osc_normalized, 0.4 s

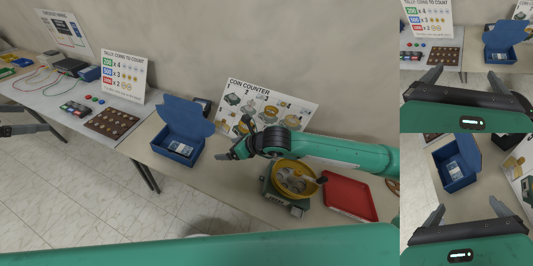R 478 -137 956, 44 51 -74, 70 -71 -8, 110. L 475 452 1164, 70 -36 -62, -55 -82 -14, 110. Base. Head -4 48. Camera 134 -5 1445, 67 -5 -75, -7 -100 0

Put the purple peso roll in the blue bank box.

[-0.003, -0.006, 0.001, 0.005, -0.001, 0.000, -1.00, -0.004, -0.006, 0.004, 0.000, 0.000, 0.000, -1.00, -0.092, -0.275, -0.168, 0.000, 0.000]
